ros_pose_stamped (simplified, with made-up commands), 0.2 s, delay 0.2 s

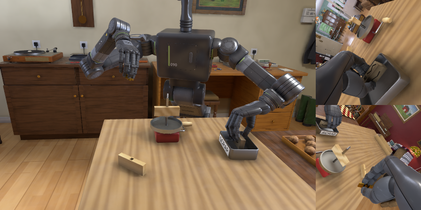R 496 -101 975, 28 8 -96, 61 76 24, 6, tips 15 33 124, 21 52 125, 5 55 126, -12 49 122, -27 50 110. L 523 306 809, 29 -10 -95, -16 98 -15, 11, tips 16 -34 124, 21 -62 125, 4 -59 125, -12 -56 121, -28 -58 109. Base. Camera 1227 259 1153, -89 -30 -34, -33 94 3
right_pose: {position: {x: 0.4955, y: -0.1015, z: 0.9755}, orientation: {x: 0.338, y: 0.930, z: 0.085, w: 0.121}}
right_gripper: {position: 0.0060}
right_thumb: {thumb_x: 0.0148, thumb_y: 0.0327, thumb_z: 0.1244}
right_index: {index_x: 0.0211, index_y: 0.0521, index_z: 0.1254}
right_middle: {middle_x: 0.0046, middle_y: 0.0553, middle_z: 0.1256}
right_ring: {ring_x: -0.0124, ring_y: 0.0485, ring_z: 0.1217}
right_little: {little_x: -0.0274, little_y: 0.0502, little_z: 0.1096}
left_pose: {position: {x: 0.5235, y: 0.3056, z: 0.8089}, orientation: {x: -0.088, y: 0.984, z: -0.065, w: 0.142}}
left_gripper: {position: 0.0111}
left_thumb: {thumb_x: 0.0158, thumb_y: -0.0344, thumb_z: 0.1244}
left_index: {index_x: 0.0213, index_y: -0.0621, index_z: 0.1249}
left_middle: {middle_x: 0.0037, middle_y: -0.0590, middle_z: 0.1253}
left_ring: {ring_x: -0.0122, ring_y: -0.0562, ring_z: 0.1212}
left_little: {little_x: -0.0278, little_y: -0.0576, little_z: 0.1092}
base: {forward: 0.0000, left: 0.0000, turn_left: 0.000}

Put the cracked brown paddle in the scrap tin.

right_pose: {position: {x: 0.4954, y: -0.1017, z: 0.9756}, orientation: {x: 0.338, y: 0.929, z: 0.085, w: 0.121}}
right_gripper: {position: 0.0000}
right_thumb: {thumb_x: 0.0134, thumb_y: 0.0419, thumb_z: 0.1222}
right_index: {index_x: 0.0205, index_y: 0.0490, index_z: 0.1244}
right_middle: {middle_x: 0.0043, middle_y: 0.0495, middle_z: 0.1227}
right_ring: {ring_x: -0.0118, ring_y: 0.0477, ring_z: 0.1209}
right_little: {little_x: -0.0272, little_y: 0.0509, little_z: 0.1096}
left_pose: {position: {x: 0.5229, y: 0.3065, z: 0.7859}, orientation: {x: -0.089, y: 0.984, z: -0.065, w: 0.143}}
left_gripper: {position: 0.0000}
left_thumb: {thumb_x: 0.0155, thumb_y: -0.0515, thumb_z: 0.1184}
left_index: {index_x: 0.0209, index_y: -0.0541, index_z: 0.1224}
left_middle: {middle_x: 0.0040, middle_y: -0.0543, middle_z: 0.1230}
left_ring: {ring_x: -0.0119, ring_y: -0.0534, ring_z: 0.1200}
left_little: {little_x: -0.0277, little_y: -0.0583, little_z: 0.1092}
